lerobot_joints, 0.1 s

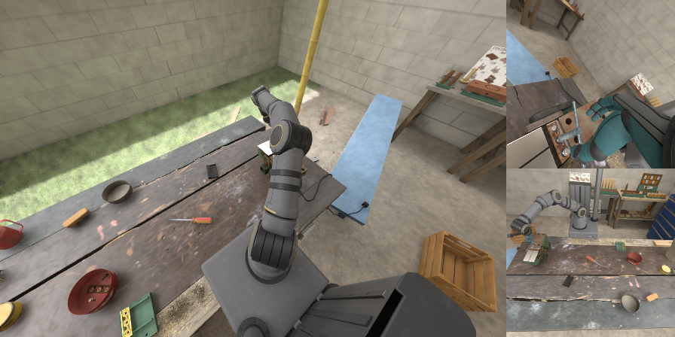R joints 56 49 36 62 -50 105 141, 377 -343 1032, 0 0 -100, -97 -26 0, 53, tips 12 7 104, 20 72 105, 5 72 105. Torso joints 595. Base. Head -38 52. Camera 0 111 1561, 49 -39 -78, -62 -78 0
{"j1.pos": 55.9, "j2.pos": 49.3, "j3.pos": 36.3, "j4.pos": 62.4, "j5.pos": -50.2, "j6.pos": 105.4, "j7.pos": 141.5, "grip.pos": 65, "thumb_x.pos": 12.5, "thumb_y.pos": 6.8, "thumb_z.pos": 104.2, "index_x.pos": 20.5, "index_y.pos": 72.1, "index_z.pos": 105.0, "middle_x.pos": 5.3, "middle_y.pos": 72.0, "middle_z.pos": 105.2, "t1.pos": 594.5, "forward.pos": 0.0, "left.pos": 0.0, "turn_left.pos": 0.0, "pan.pos": -38.3, "tilt.pos": 51.5}

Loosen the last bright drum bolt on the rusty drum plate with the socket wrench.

{"j1.pos": 56.2, "j2.pos": 49.1, "j3.pos": 35.9, "j4.pos": 66.1, "j5.pos": -51.3, "j6.pos": 101.9, "j7.pos": 140.7, "grip.pos": 65, "thumb_x.pos": 12.5, "thumb_y.pos": 6.8, "thumb_z.pos": 104.2, "index_x.pos": 20.5, "index_y.pos": 72.2, "index_z.pos": 105.0, "middle_x.pos": 5.3, "middle_y.pos": 72.1, "middle_z.pos": 105.2, "t1.pos": 594.6, "forward.pos": 0.2, "left.pos": 0.0, "turn_left.pos": 0.0, "pan.pos": -38.2, "tilt.pos": 51.5}
